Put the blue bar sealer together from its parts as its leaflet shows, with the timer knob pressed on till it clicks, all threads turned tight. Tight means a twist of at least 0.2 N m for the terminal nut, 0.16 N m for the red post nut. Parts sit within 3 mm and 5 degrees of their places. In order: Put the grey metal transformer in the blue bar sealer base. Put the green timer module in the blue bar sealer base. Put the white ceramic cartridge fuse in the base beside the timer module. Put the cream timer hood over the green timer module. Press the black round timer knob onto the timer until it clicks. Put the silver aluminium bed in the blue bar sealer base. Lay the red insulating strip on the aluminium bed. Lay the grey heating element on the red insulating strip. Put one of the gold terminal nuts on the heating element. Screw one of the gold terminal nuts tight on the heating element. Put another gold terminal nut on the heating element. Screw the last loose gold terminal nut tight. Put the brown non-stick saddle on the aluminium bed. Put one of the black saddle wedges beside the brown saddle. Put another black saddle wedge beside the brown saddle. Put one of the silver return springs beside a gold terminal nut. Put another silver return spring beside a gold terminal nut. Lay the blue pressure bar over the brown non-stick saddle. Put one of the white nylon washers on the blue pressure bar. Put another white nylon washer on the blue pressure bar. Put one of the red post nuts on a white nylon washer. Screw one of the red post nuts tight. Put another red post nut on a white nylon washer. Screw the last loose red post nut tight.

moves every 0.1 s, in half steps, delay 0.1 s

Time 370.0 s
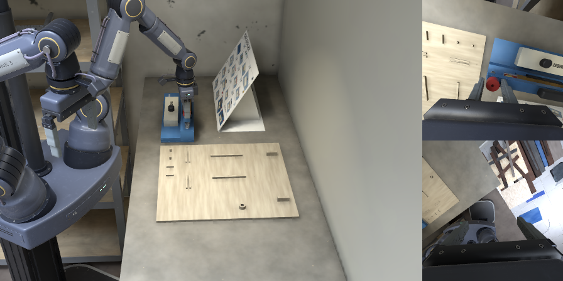C534 R424660480500600500454500411110e355633496 L476757667500600500476500597037e433639639

L498500500500478500500
hold
hold
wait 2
L498498500500548500500
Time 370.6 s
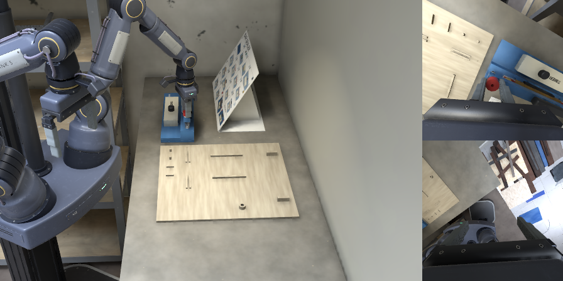C534 R424660480500600500454500411110e355633496 L477757667500600500462500592028e434639638

L498498500500596500500
L498498500500618500500
L498498500500616500500
L498498498500616500500
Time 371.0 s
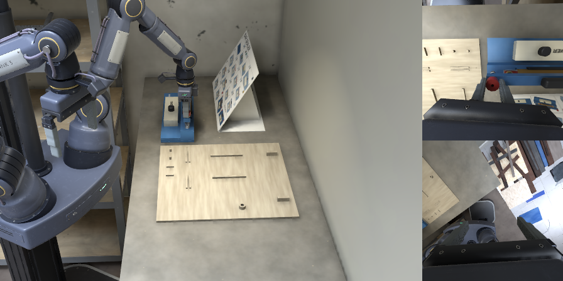C534 R424660480500600500454500411110e355633496 L476757667500600500517500599028e433639640

L498498498500616500500
L498498498500616500500
L498498498500618500500
L498498498500620500500
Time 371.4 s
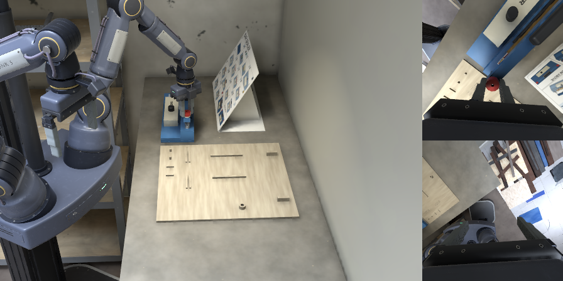C534 R424660480500600500454500411110e355633496 L477757667500600500585500553028e432639641

L498498496500620500500
L496498496500620500500
L496498496500616500500
L496498496500616500500
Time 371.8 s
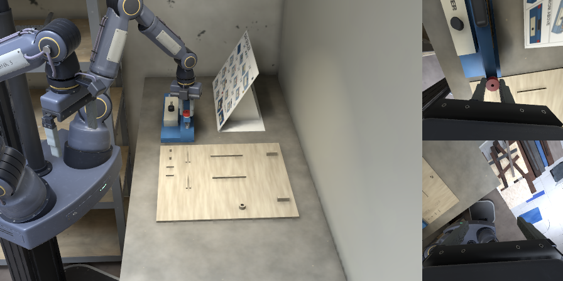C534 R424660480500600500454500411110e355633496 L477757667500600500595500468028e431640643

L496498496500618500500
L494498498500616500500
L494498498500620500500e491500513
L494498498500616500500
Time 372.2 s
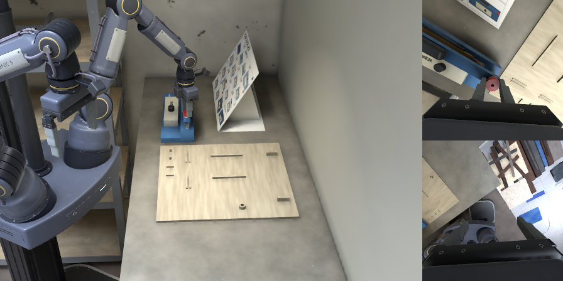C534 R424660480500600500454500411110e355633496 L477757667500600500538500407028e430640644

L494498498500616500500
L494498498500620502500
L494498498500616502500
L494498500500618500500
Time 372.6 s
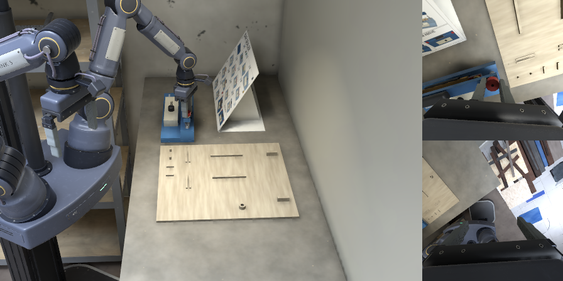C534 R424660480500600500454500411110e355633496 L477757667500600500454500411028e429640646

L494498500500618500500
L494498500502618500500
L496498500502618500500
L496498500502618500500
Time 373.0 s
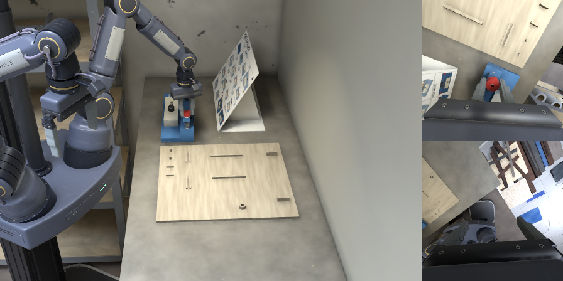C534 R424660480500600500454500411110e355633496 L477757667500600500403500477028e428640647

L496496500500616500500
L496496500500616500500
L496496500500612500510
L498496500502586500508
